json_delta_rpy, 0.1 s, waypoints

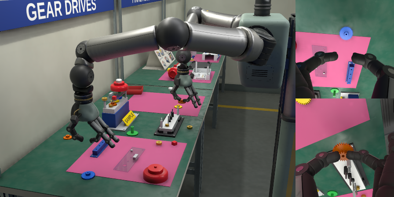R 393 -137 80, 0 0 -100, -95 31 0, 9, tips 0 -17 129, 23 84 143, 0 10 130, -23 87 141. L 607 517 136, 0 0 -100, 100 0 0, 23, tips 0 21 129, 23 -103 129, 0 -19 130, -23 -101 131. Base. Camera 114 1469 642, 26 -91 -32, -96 -27 -1

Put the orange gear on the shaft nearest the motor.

{"right": {"position": {"x": 15.1, "y": 93.4, "z": 24.3}, "rotation": {"roll": 0.2, "pitch": 0.3, "yaw": -0.1}, "grip": 0.00, "thumb": {"thumb_x": 0.0, "thumb_y": 3.9, "thumb_z": -2.0}, "index": {"index_x": 0.0, "index_y": -2.0, "index_z": 1.4}, "middle": {"middle_x": 0.0, "middle_y": -7.1, "middle_z": -4.0}, "ring": {"ring_x": 0.0, "ring_y": -2.4, "ring_z": 1.4}}, "left": {"position": {"x": 0.1, "y": 0.4, "z": -0.3}, "rotation": {"roll": 0.0, "pitch": 0.1, "yaw": 0.2}, "grip": 0.19, "thumb": {"thumb_x": 0.0, "thumb_y": 0.4, "thumb_z": 0.2}, "index": {"index_x": 0.0, "index_y": 0.1, "index_z": 0.1}, "middle": {"middle_x": 0.0, "middle_y": -0.1, "middle_z": -0.1}, "ring": {"ring_x": 0.0, "ring_y": -2.7, "ring_z": -2.6}}, "base": {"forward": -0.3, "left": -0.6, "turn_left": 0.0}}
